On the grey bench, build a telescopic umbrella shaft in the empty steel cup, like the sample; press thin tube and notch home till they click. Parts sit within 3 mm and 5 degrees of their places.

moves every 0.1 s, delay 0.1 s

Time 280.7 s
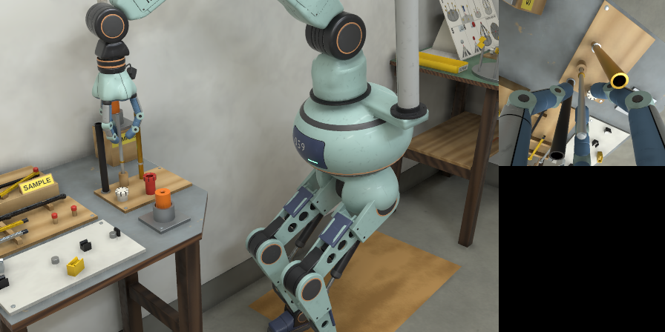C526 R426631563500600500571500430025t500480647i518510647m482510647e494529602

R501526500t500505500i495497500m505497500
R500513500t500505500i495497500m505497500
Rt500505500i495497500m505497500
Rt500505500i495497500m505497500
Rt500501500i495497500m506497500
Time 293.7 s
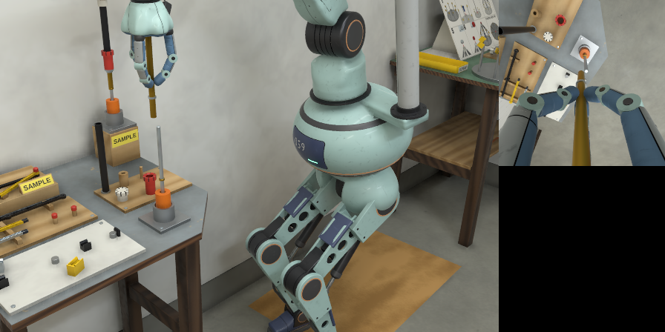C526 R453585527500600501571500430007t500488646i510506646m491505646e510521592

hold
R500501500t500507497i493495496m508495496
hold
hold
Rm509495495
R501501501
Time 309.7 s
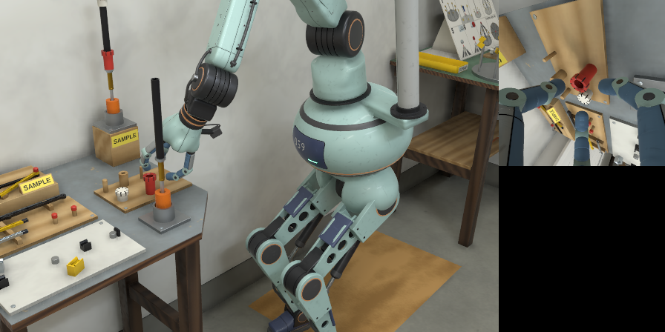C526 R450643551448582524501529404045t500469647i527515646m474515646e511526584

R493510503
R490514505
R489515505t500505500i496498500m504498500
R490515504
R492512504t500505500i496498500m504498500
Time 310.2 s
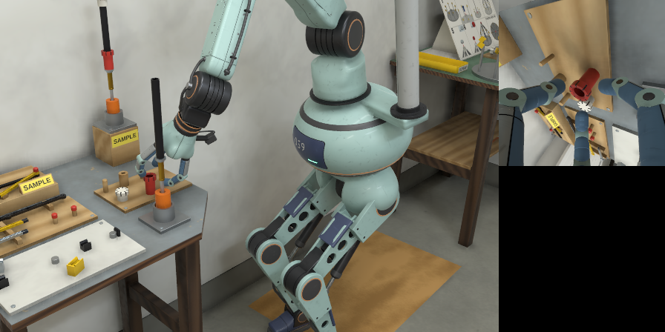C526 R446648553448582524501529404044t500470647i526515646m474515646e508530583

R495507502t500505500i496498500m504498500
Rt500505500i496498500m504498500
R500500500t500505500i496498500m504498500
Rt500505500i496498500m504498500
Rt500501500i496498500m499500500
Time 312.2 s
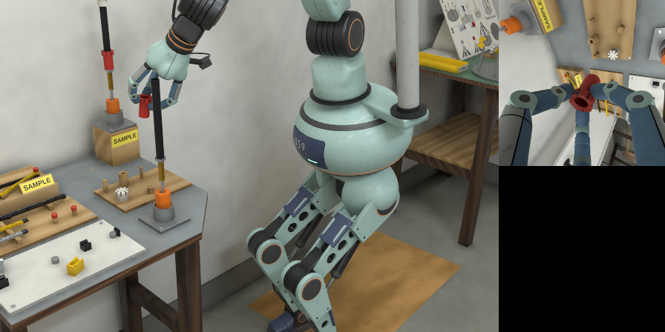C526 R446600550448582523501528404024t500481646i517510646m482511646e521511600

R507452482
R508456478
R511459473
R513467468
R514478466
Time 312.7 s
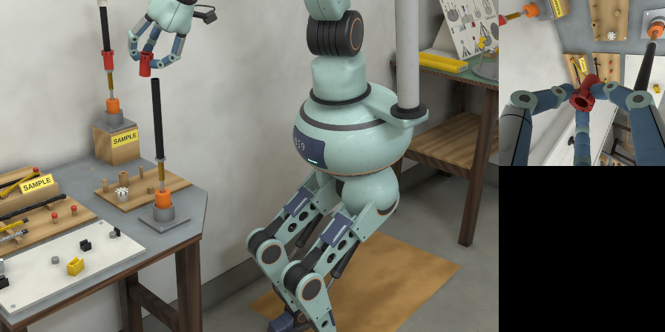C526 R450575539448582524501528404024t500481646i517510646m482511646e524511598

R512492472
R508503481t500510495m511490494
R504505490
hold
hold
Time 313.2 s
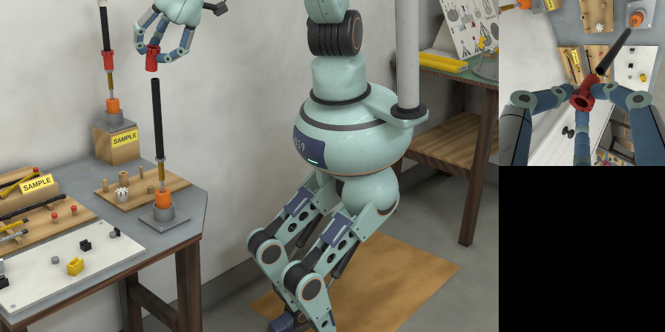C526 R455570526448582524501528404024t500481646i517510646m482511646e524516590

hold
R499501502498500495500
R499503503496500491500
R498505503496500490500
R499506502497500492500
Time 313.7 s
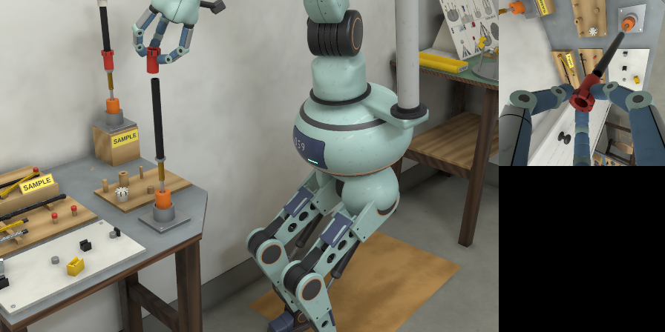C526 R455571527455587520503525403024t500481646i517510645m482511646e523515591

R499506501498500496500
R500505500
R500505500
R500506500
R500506500
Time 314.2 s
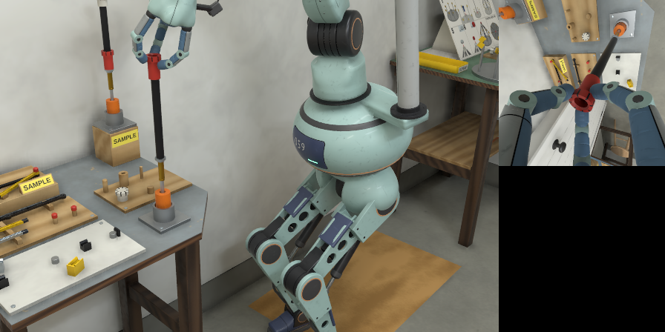C526 R455575527460590518505522403024t500481646i517510645m482511646e522515591

R500505500
hold
hold
hold
R500509500
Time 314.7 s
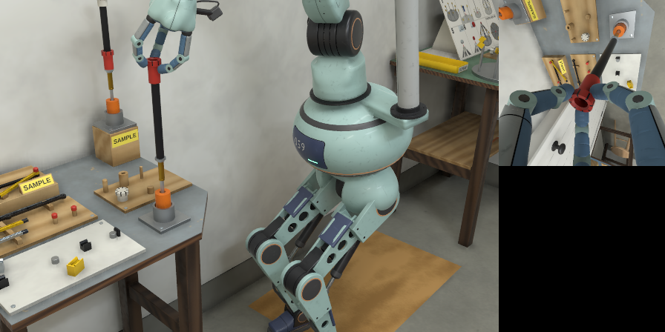C526 R455576527460590518505522403024t500481646i517510645m482511646e522516591

R501518500501500501500
R501527500502500503500
R501533500502500504500
R501536500501500504500
R501536500501500504500
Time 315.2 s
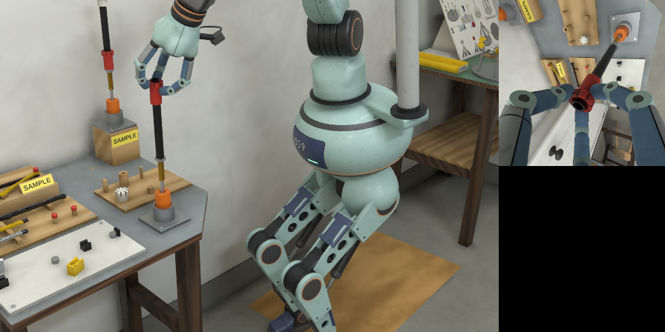C526 R455589527456587521503525403024t500481646i517510645m482510646e522517590

R501535500502500504500
R501535500502500503500
R501536500t499511496i491494496m513491494
R500535500500500501500
R500529500
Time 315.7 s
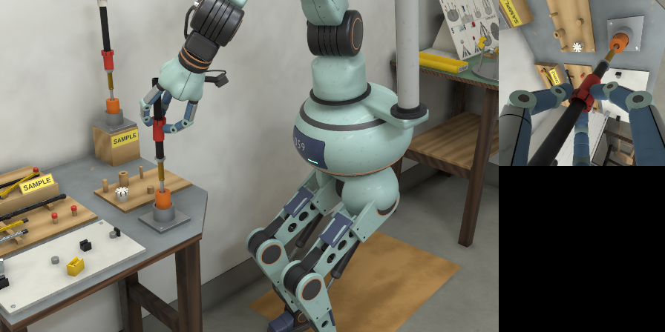C526 R456608527452585523502527404024t500480646i516510645m481510646e520521585

R500522500t499508496i493495497m510493495
R500512500t500503499i497498499m503498499
Rt500499500i501501500m499500500
R500501500t500497500i503502500m497501500
Rt500495500i504503500m496502500
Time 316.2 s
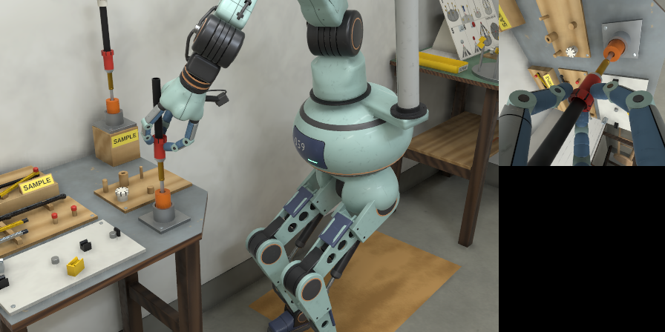C526 R455616527451584523502527404027t500479647i517510646m480511647e519524582

Rt500489500i510506501m492505500
Rt500492500i507504501m494504500
hold
R501498500i502501500m499501500
R505492498
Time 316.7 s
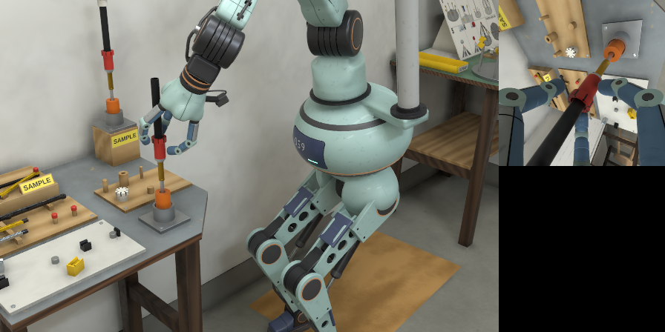C526 R455616527451584523502527404045t500469647i526515646m473515646e519524582

R509484496i501500500
R516473495500500499500
R523464495499500497500
R529459501498500495500
R530460509497500494500
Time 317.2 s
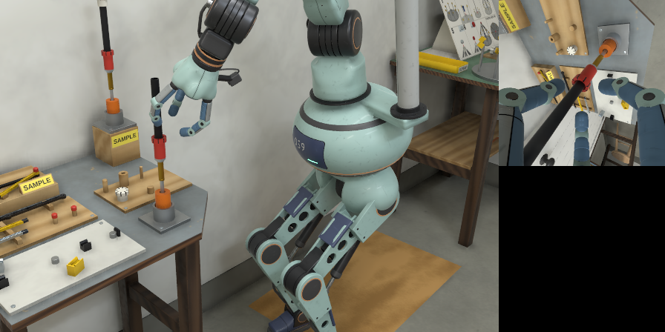C526 R464603525453586521503526403046t500469647i527515646m473515646e523519585

R529469521497500494500
R524481532498500493500
R513497540498500492500
R501513542497501492500
R489526539497501492500
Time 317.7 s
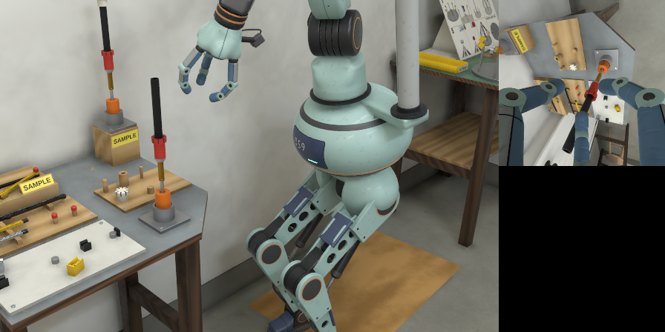C526 R476594540464592516506520402046t500469647i527515646m473515646e530507602

R479534532497500491500
R471538524497500491500
R466539516496501491500
R465539509496500491500
R463539505496500492500
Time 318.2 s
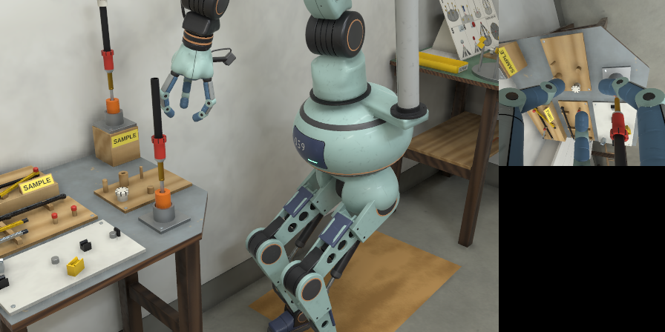C526 R463613553480597510508511401046t500469647i527515646m473515646e524507606

R462537500496500493500
R460536496497500493500
R460535493497500493500
R461535491497500494500
R463533489497500495500
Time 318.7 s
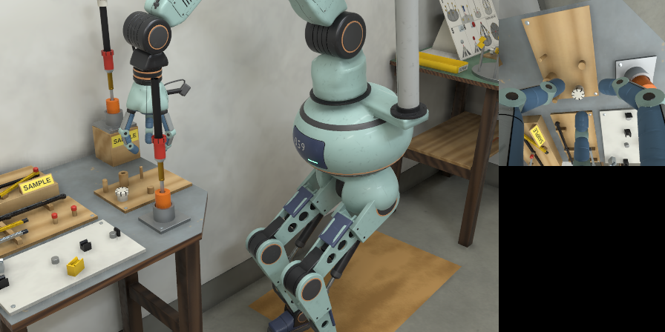C526 R442633552494600504509504400046t500469647i527515646m473515646e504523597

R466531487497500496500
R474524489498500498500
R484516492499500499500
R493508496
hold
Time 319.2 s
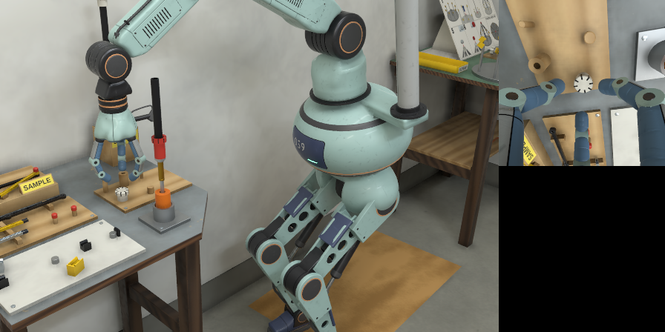C526 R428645547500600500509500400046t500469647i527515646m473515646e490541591

R500500500
hold
R500501499
R501506499
R501511499
R501516499
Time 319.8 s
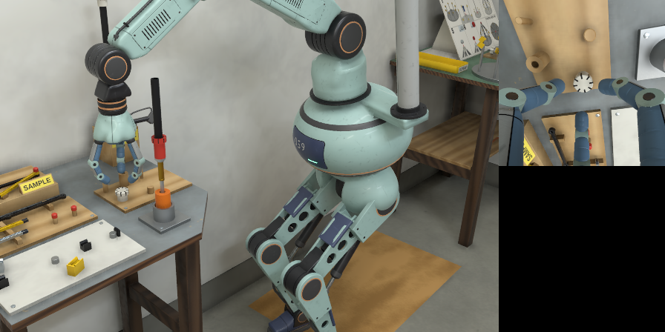C526 R428647546500600500509500400046t500469647i527515646m473515646e489542591

R501519499t500506500i496498500m504498500
R501518499
R500514500t500506500i496498500m504498500
R500508500t500506500i496498500m504498500
Rt500506500i496498500m504498500
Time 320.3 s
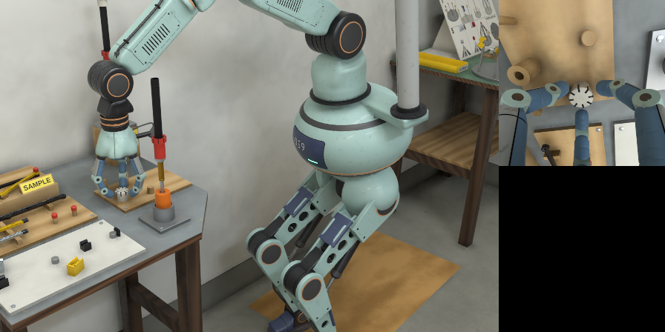C526 R429655546500600500509500400037t500475647i523514646m476514647e487547589

Rt500506500i496498500m504498500
Rt500506500i496498500m504498500
Rt500506500i496497500m504497500
Rt500504498i495497498m505497498
R500499500t500512494i485491492m515491492
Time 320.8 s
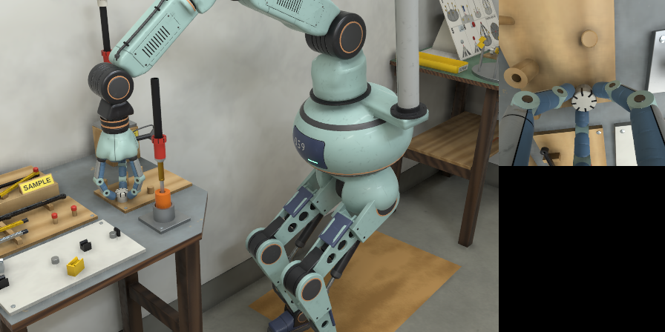C526 R429656546500600500509500400026t500482648i519512647m480512647e487547589

R500492500t500519489i476486485m525486485
R500482500t500521488i475485483m526485483
R501469499t500520489
R502460498t500519489
R503453497
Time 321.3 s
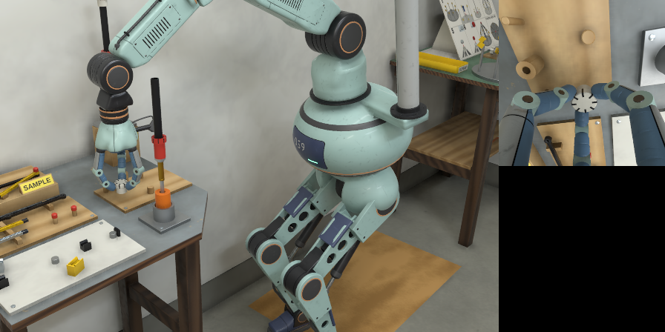C526 R429648546500600500509500400022t500484646i517511646m481510646e489543590

R503450497
R504450496
R505450495
R506449494
R507450494
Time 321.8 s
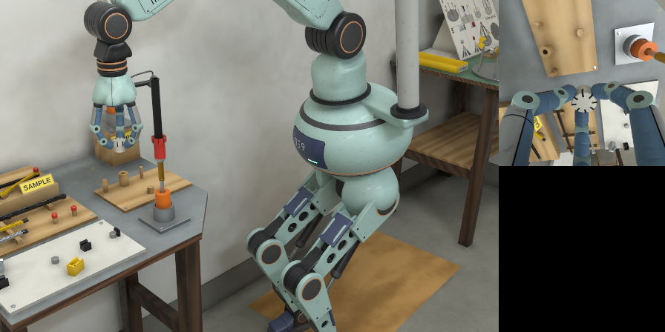C526 R431622544499600500509500400022t500484646i517511646m481510646e496532594

R508450493
R509451491
R511452490
R513452488i476485485m527487484
R516454486
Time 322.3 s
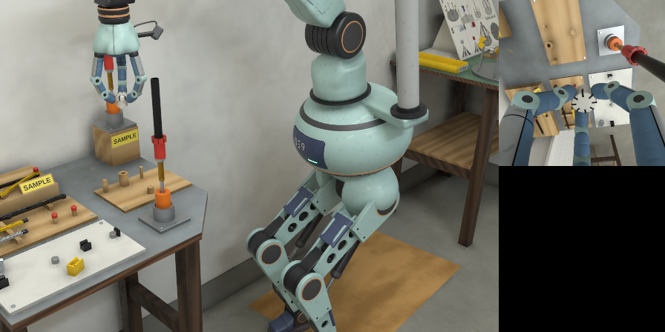C526 R436595540500600500509500400022t500484646i517511646m481510646e502526595

R520459482
R525468479
R528478476
R523491480
R517500485
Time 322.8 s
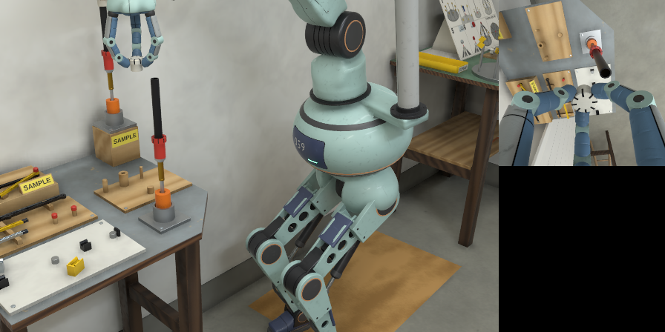C526 R448575530500600500509500400022t500484646i518511646m482511646e507524591

R509502492
hold
hold
Rt500518490i475486484m526486483
R500501501
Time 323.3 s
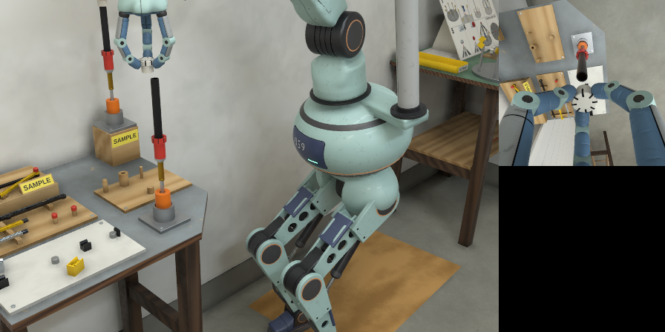C526 R452575525500600500509500400022t500484646i518511646m482511646e509524590

R503502504
R506504506
R507505507
R505506505501500499500
R502505503
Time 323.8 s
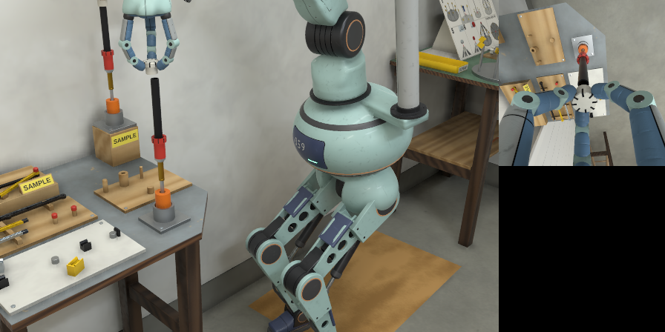C526 R454577528500600500509500400022t500484646i518511646m482511646e511521592

R500505501
R500505500
R500506500
R500506500
R500505500
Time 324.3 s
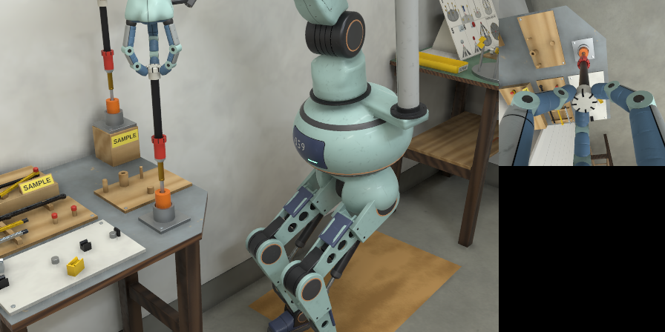C526 R455580528501600501509501400022t500484646i518511646m482511646e511521593

hold
hold
hold
R500505500t500529481i463480470m538479468
R500509500t500539468i454474450m547474448
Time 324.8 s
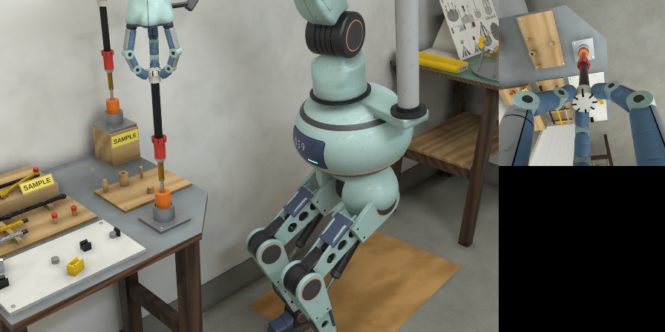C526 R455581528501600501509501400022t500484646i518511646m482511646e511521593

R500510500t500540467i454474448m547474446
R500509500i454473448
R500512500500500500500t500538468
R500515500m546474449
R500515500t500538467i454473450m546473450
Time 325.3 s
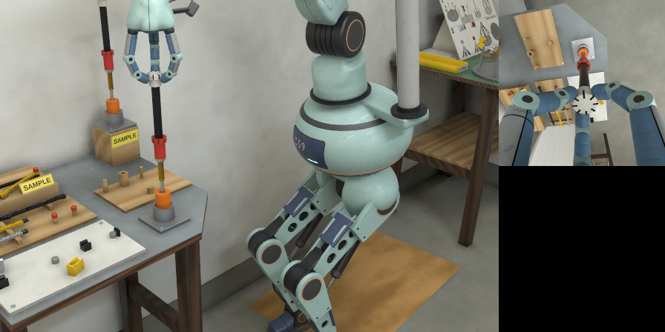C526 R455583528500600500509500400021t500486644i517511645m482511644e511520593

R499513499
R499506499
R499500499
R500495499
R500490500
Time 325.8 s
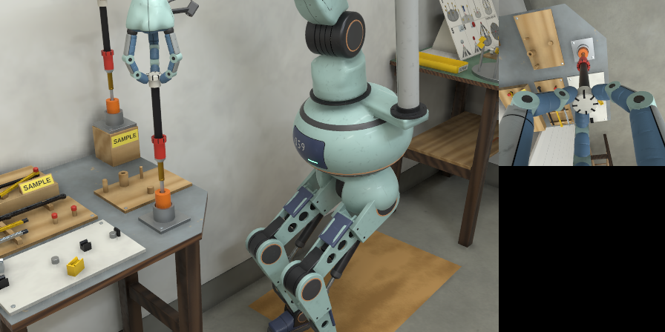C526 R455583528501600500509500400021t500486644i517512645m482511645e511520593

hold
R500497501
R500499500
hold
hold
R500505500
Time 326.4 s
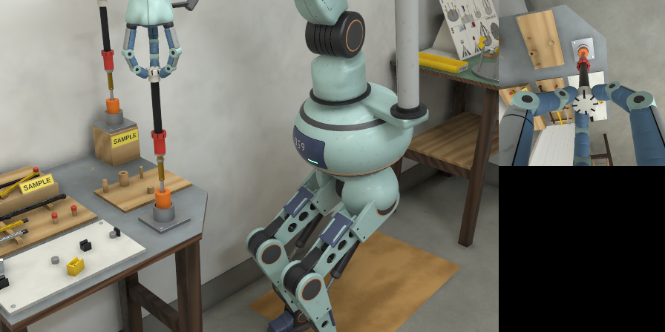C526 R455581528501600500509500400021t500486644i517512645m482511645e511520593

R500510500t500531477i462476465m540477465
R500508500t500512494i484490492m517491492
R500503500t500499500i500501500m500501500
Rt500498500i502502500m498502500
Rt500496500i503502500m497502500
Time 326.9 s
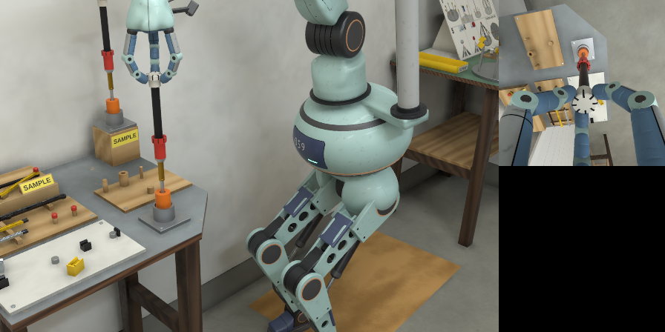C526 R455583528501600500509500400025t500483645i518513645m480511646e511520593

Rt500487501i509504501m492505501
Rt500486501i510504501m491505501
Rt500491501i506502501m496502501
hold
Ri500499500
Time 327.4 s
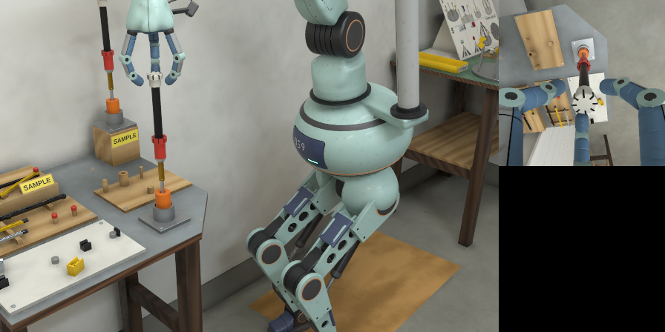C526 R455584528501600501509501400046t500470646i527516646m473516647e511520593

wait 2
R500498500
R500492500
R500485500
R499476501
R496470503
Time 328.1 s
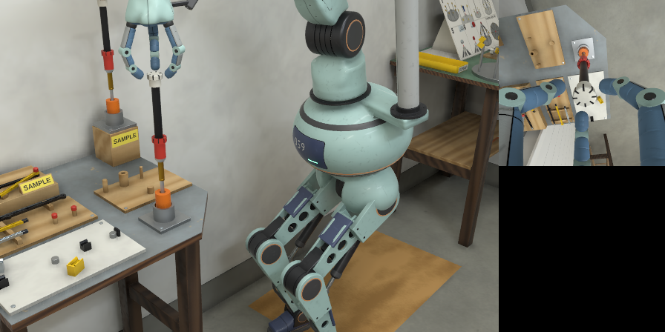C526 R455579528501600501509500400046t500470646i527516646m473515647e511520593

R489470509
R482476515
R478483519
R476489520
R480494517
